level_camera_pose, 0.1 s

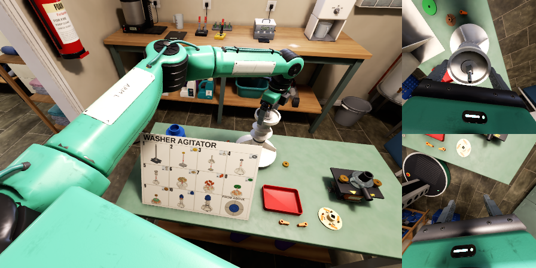R 546 361 69, -1 100 0, 94 1 34, 70. L 264 449 521, 0 100 0, 72 0 70, 97. Base. Camera 701, 0 73 68, 100 0 0
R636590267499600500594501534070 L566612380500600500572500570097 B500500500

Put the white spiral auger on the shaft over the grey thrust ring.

R636592268499600500594501534070 L566612380500600499572501570091
